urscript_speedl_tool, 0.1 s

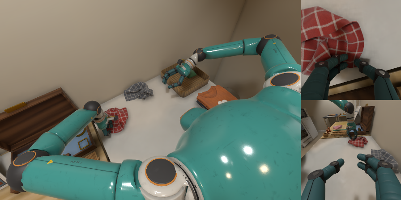R 55 583 560, -77 41 -49, -53 1 85, 31, tips 0 -25 145, 12 23 147, -12 23 147. L -293 727 365, -1 100 8, 10 8 -99, 14, tips 0 16 145, 12 -15 147, -12 -15 147. Base. Camera 1545, -6 79 61, 100 8 0

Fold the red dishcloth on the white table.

speedl(in_tool([0.000, 0.000, 0.000, 0.00, 0.00, 0.00]), a=5) # right
rq_move(192) # right
set_thumb([0.000, 0.000, 0.000]) # right
set_index([0.000, 0.000, 0.000]) # right
set_middle([0.000, 0.000, 0.000]) # right
speedl(in_tool([0.000, 0.000, 0.000, 0.00, 0.00, 0.00]), a=5) # left
rq_move(242) # left
set_thumb([0.000, -0.015, -0.001]) # left
set_index([0.000, 0.016, 0.000]) # left
set_middle([0.000, 0.014, 0.001]) # left
set_base([0.000, 0.000, 0.00])
